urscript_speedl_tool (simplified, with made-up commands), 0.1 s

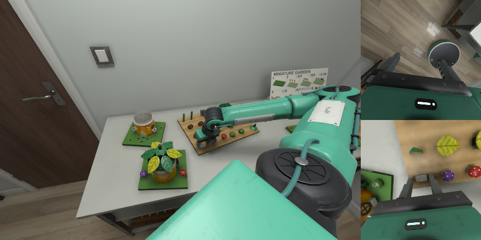R 118 553 430, -8 98 17, 92 0 40, 44. L -584 287 -150, 0 100 0, 79 0 61, 110. Base. Head -38 42. Camera 601, 0 67 74, 100 0 0

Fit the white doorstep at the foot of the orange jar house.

right: speedl(in_tool([-0.009, 0.001, 0.039, 0.00, 0.00, 0.00]), a=5)
right: rq_move(153)
left: speedl(in_tool([0.000, 0.000, 0.000, 0.00, 0.00, 0.00]), a=5)
left: rq_move(0)
set_base([0.000, 0.000, 0.00])
set_head([0.00, 0.00])
